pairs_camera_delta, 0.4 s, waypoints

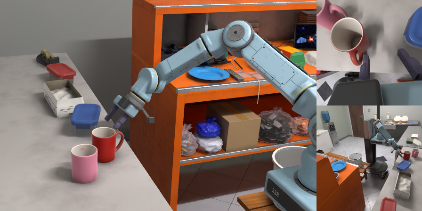R -142 66 1506, -62 78 -3, -51 -37 78, 60. Base. Camera 1601, 5 -92 -39

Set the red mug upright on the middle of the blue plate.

position x=+18 y=+0 z=-3 grip=-7 | base forward=+0 left=+0 turn_left=+0.0
